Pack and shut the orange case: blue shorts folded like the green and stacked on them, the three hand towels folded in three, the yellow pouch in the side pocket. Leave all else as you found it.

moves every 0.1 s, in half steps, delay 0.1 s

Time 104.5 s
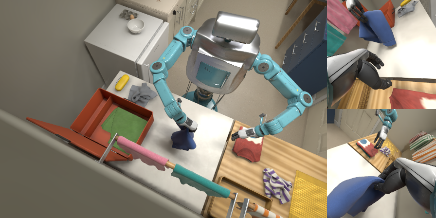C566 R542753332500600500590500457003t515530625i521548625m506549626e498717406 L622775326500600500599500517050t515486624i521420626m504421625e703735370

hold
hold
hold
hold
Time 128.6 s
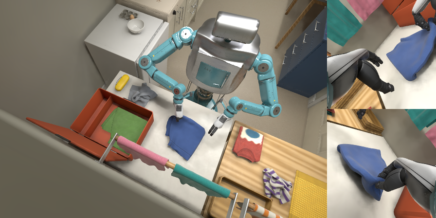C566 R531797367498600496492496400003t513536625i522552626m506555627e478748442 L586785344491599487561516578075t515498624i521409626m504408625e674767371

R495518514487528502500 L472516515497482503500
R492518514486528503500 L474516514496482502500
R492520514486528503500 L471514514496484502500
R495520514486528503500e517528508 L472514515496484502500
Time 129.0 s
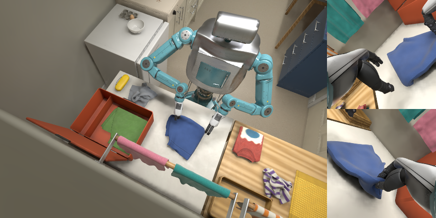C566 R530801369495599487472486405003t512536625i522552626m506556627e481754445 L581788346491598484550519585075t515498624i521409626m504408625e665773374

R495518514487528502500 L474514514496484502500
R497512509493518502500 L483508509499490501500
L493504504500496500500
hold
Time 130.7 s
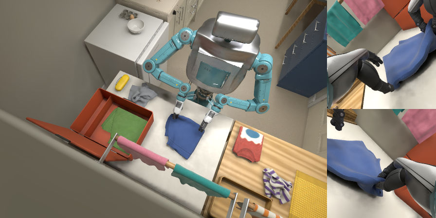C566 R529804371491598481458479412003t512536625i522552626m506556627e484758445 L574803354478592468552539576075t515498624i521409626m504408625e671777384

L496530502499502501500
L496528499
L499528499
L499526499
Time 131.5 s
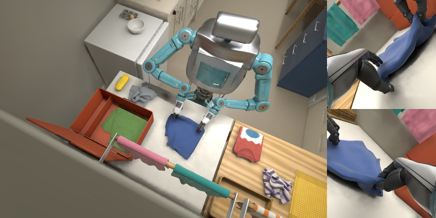C566 R529804371491598481458479412003t512536625i522552626m506556627e484758445 L573812354477591467553541575074t515498624i521409626m504408625e671779386

L498502496t500495500i500504500m500505500
L497504494
L496504493t500495500i500504500m500505500
L496502493t500495500i500504500m500505500
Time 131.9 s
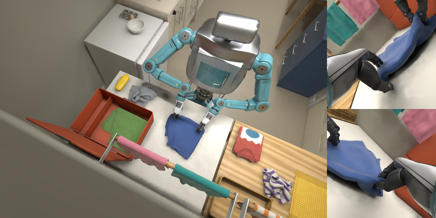C566 R529804371491598481458479412003t512536625i522552626m506556627e484758445 L572813353477591467553540575066t515494624i521412626m504413625e670779386

L496502493t500495500i500504500m500505500
L496504493t500495500i500504500m500505500
L496504493t500495500i500505500m500505500
L496502493t500496500i500505500m500505500
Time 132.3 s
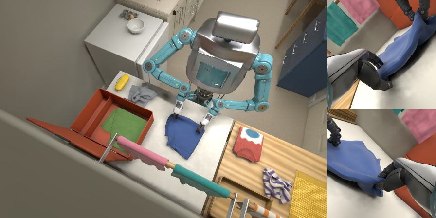C566 R529804371491598481458479412003t512536625i522552626m506556627e484758445 L571813352477591467553541575055t515488624i521417626m504419625e670779386

L496502493t500496500i500505500m500505500
L494504495t500496500i500505500m500505500
Lt500496500i500505500m500505500
L499504499t500496500i500505500m500505500
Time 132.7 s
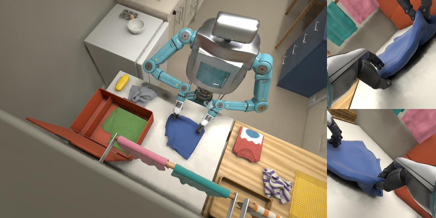C566 R529804371491598481458479412003t512536625i522552626m506556627e484758445 L570814351477591467553541575044t515484624i521423626m504425625e669779385

Lt500496500i500506500m500505500
L500504497t500496500i500506500m500505500
Lt500496500i500506500m500505500
Lt500496500i500506500m500505500
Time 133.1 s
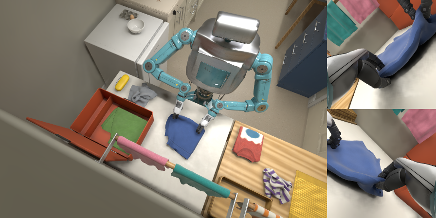C566 R529804371491598481458479412003t512536625i522552626m506556627e484758445 L570814351477591467553541575034t516479624i521430626m505431625e669779385

L500504500t500496500i500506500m500505500
L500504500t499496500i500506500m500505500
L500504500t499496500i500507500m500506500
L499504499t500496500i500507499m500506499
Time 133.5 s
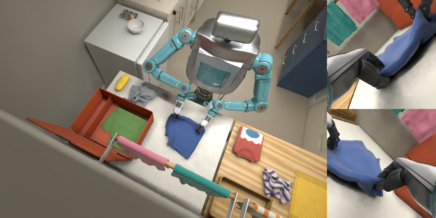C566 R529804371491598481458479412003t512536625i522552626m506556627e484758445 L570815350477591467553541574024t515475624i521436626m505436626e669779385

Lt500496500i500508499m500506499
L501504499t500495500i500507499m500506500
L501506499t500495500i500506500
Lt500495500i500507500m500505500
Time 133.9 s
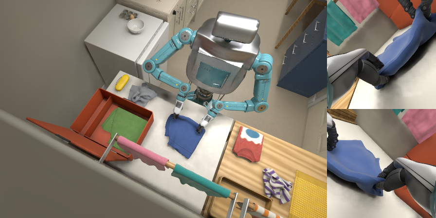C566 R529804371491598481458479412003t512536625i522552626m506556627e484758445 L570815350476591467553541574014t515471625i521441626m505442626e668779385

L500506500t500494500i500507499m500506499
Lt500494500m500507499
L501508499t500497499i500503498m500507499
Lt500495499i500505499m500502499
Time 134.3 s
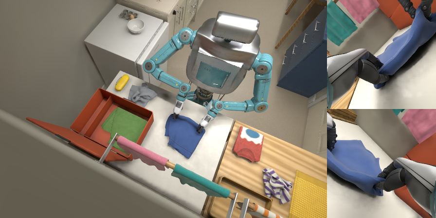C566 R529804371491598481458479412003t512536625i522552626m506556627e484758445 L570815350476591466553541574010t515470625i521444626m504445627e668779385

L501508499t501484495i499513496m500506497
Lt502473491i498520493m500509495
Lt503467486i497524489m500512493
hold
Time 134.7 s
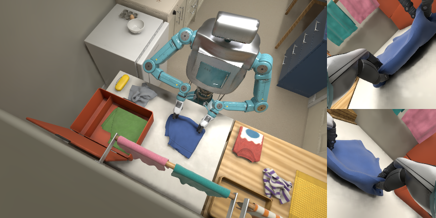C566 R529804371491598481458479412003t512536625i522552626m506556627e484758445 L570815350476591466553541574005t516466624i522445627m504445626e668779385

hold
hold
R497494497 L501494499504498496500i497523489m502511495e495496487
R496490496 L501482496508496494500t502470487
R496488493 L501472493510494493500
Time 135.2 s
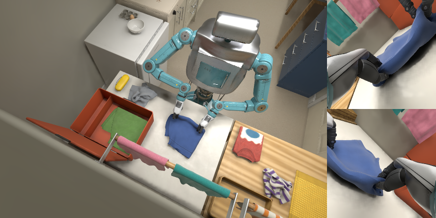C566 R529803371491598481458479412003t512536625i522552626m506556627e483758445 L570814350477592467552540575004t516465624i522446626m504446625e667778384

R496488493 L501470493508494494500i498524489
R496488493 L500466492508494494500t503470487
R494488495 L500466492508494494500
R494488495 L500466492508494494500
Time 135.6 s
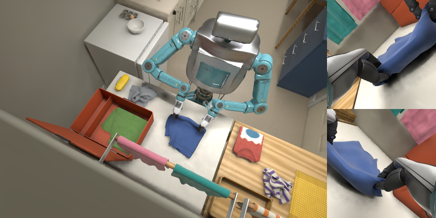C566 R528801370491598481458479412003t512536625i522552626m506556627e483757444 L570808348483595473551532580003t516465624i521446626m505447625e664778381

R494484495 L501466490508494494500m500512495
R493474488501500499500 L498458484507494496500
R489462482504500498500 L494450480507494496500m500512494e472486471
R488454481 L492446479507494496500t503469486i498524489
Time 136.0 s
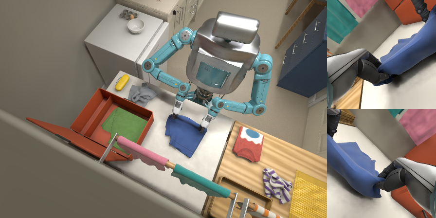C566 R527796368492598482458480411003t512536625i522552626m506556627e482754443 L570800346487596477548526584003t516465624i521447626m504447626e659776377

R489454479504500498500 L492446479507494496500
R489454479e492472476 L492446479507494496500
R488454478504500498500 L494446478507496496500t503468486
R487452479 L492446476507496496500
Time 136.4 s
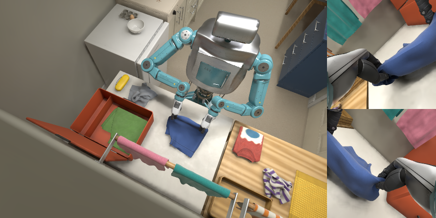C566 R525787363493598484458482411003t512536625i522552626m506556627e480749438 L568789342491598482546520587003t516465624i521447626m504448626e652773371

R487452479504502498500 L492446476506494497500
R488454481 L494446478506494497500
R488454478504500498500 L494446478507496496500
R488450481 L494446478506496497500e468468470
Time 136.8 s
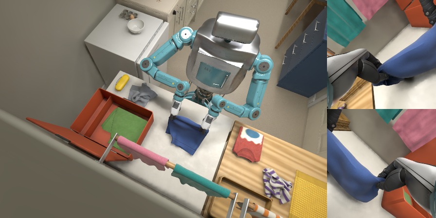C566 R523777359494599486458485411003t512536625i522552626m506556627e480744434 L567778338493599486543515589003t515465625i521447626m504448626e644769366

R488446481503500500500 L492446479
R489446482503500500500 L494446480501500499500
R489446482503502500500 L492446482503500497500
R488446483503502500500 L494446480
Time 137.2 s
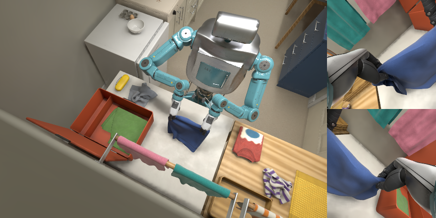C566 R521767355495599488458488410003t512536625i522552626m506556627e480739430 L565767334495599489543512589003t515465625i521448626m504448626e638762360

R488446483503500500500e499464480 L492446479503498500500
R489446482503500500500 L492446479503500500500m501512494
R491446483503500500500 L494444480e482454472
R491446483503500500500 L492444482501500499500e489444468
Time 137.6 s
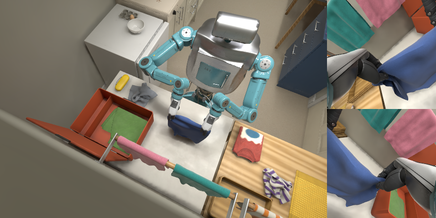C566 R519756351496599490458489410003t512536625i522552626m506556627e480732426 L563756330496600491543510590003t515465625i521448626m503448626e632755356

R491448483503500500500 L494450480i497524489e488450472
R493466490 L495468487e490470485
hold
L501496499t504466485
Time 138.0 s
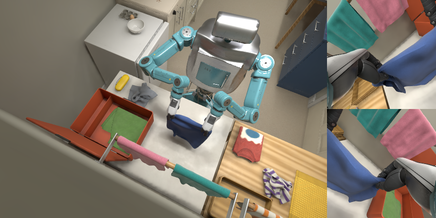C566 R518748349496600492458491410003t512536625i522552626m506556627e481728423 L562748328497600492543509590003t515466625i522449626m502448626e631748352

hold
hold
hold
hold
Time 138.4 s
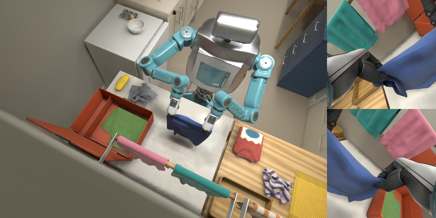C566 R518747349496600492458491410003t512536625i522552626m506556627e481728423 L562747328496600492543509590002t515466625i522449626m502448626e631748352

hold
hold
hold
hold
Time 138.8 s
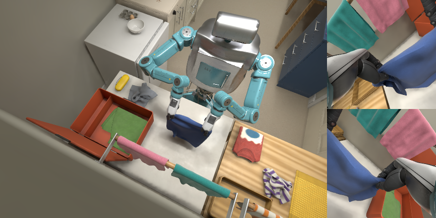C566 R518747349496600492458491410003t512536625i522552626m506556627e481728423 L562747328496600492543509590002t515466625i522449626m502448626e631748352

hold
hold
hold
hold
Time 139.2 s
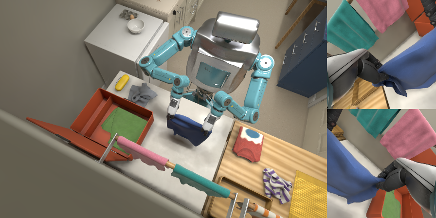C566 R518747349496600492458491410003t512536625i522552626m506556627e481728423 L562747328496600492543509590002t515466625i522449626m502448626e631748352

hold
hold
hold
hold
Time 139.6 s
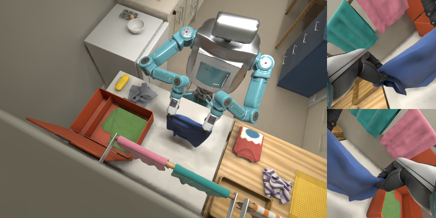C566 R518747349496600492458491410003t512536625i522552626m506556627e481728423 L562747328496600492543509590002t515466625i522449626m502448626e631748352

hold
hold
hold
hold
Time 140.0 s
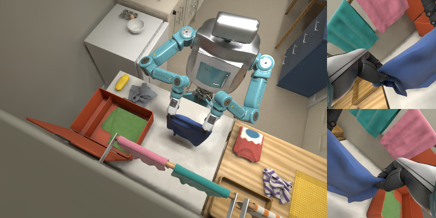C566 R518747349496600492458491410003t512536625i522552626m506556627e481728423 L562747328496600492543509590002t515466625i522449626m502448626e631748352

hold
hold
hold
hold
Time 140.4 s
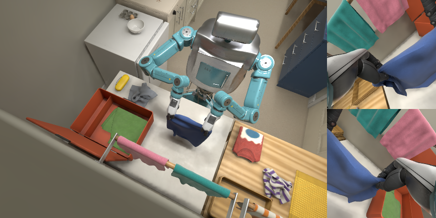C566 R518747349496600492458491410003t512536625i522552626m506556627e481728423 L562747328496600492543509590002t515466625i522449626m502448626e631748352

hold
hold
hold
hold
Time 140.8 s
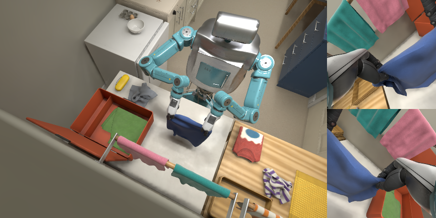C566 R518747349496600492458491410003t512536625i522552626m506556627e481728423 L562747328497600492543509590002t515466625i522449626m502448626e631748352

hold
hold
hold
hold
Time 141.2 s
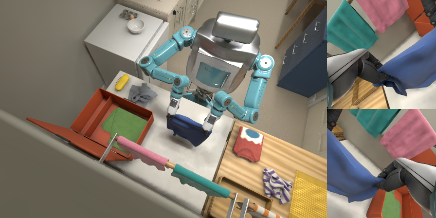C566 R518747349496600492458491410003t512536625i522552626m506556627e481728423 L562747328497600492543509590002t515466625i522449626m502449626e631748352

R497498500
R497490500e507502498 L501490499e493496507
R499474501e516498498 L501474499e489484515
R499458501e520490499 L501458499e489470517
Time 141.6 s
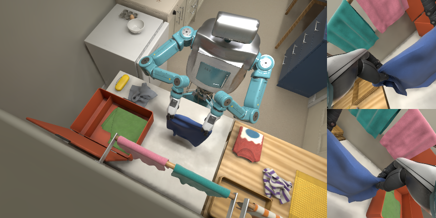C566 R518746349496600492458491410003t512536625i522552626m506556627e483728423 L562746328497600492543509590002t515466625i522449626m502449626e629747353

R500448503e521480498 L503448500e489462517
R499448501e521476498 L503446500e488458516
R497454500e518472501 L501454499e492460514
R497460500e514472502 L500460497e496462513
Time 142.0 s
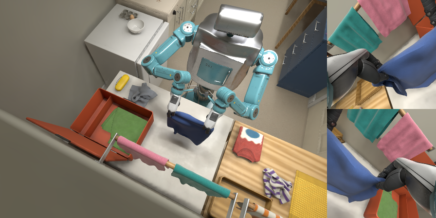C566 R518735349496600492458491410003t512536625i522552626m506556627e487723423 L562735328496600492543509590002t515466625i522449626m502449626e627738357

R499462501e514472502 L500462497e496464513
R497460500e514472502 L501460499e496462513
R497460500e514472502 L501460499e496462513
R499460499e516472501 L501460496500498500500e495464514
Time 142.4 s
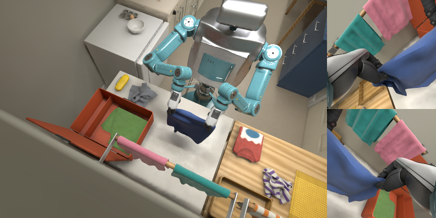C566 R518727349496600492458491410003t512536625i522552626m506556627e489717423 L562727328497600492543509590002t515466625i522449626m502449626e626730359

R499464499e518476501 L501464496e493466516
R497472500e519482504 L500472497e496472519
Re519498504 L501486499500500500500e496488516
L501498499e496500510
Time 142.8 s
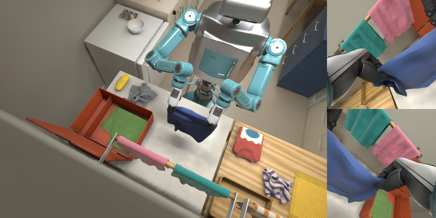C566 R518720349496600492458491410003t512536625i522552626m506556627e493714424 L562720328497600492543508590002t515466625i522449626m502449626e625725363

hold
hold
hold
hold
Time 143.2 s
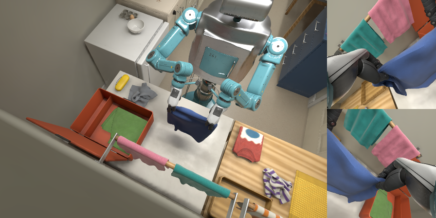C566 R517720349496600492458491410003t512536625i522552626m506556627e493715424 L562720328497600493543508590002t515466625i522449626m502449626e625725363

hold
B500494500
B501483500
B502469500
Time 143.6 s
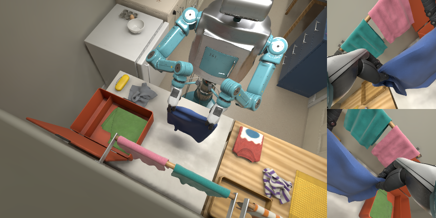C566 R517720349496600492458491410003t512536625i522552626m506556627e491715425 L561720328496600493543508590002t515466625i522449626m502449626e622725364

B503456500
B504446500
B504441501
R497500500 B504439501
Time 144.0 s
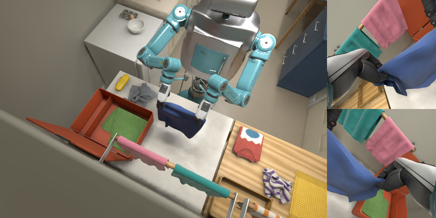C566 R498720357496600492458491410003t512536625i522551626m506556627e470715433 L542720336497600492543508590002t515466625i522449626m502449626e602725372

B504441500
B503448500
B502457500
B502469500
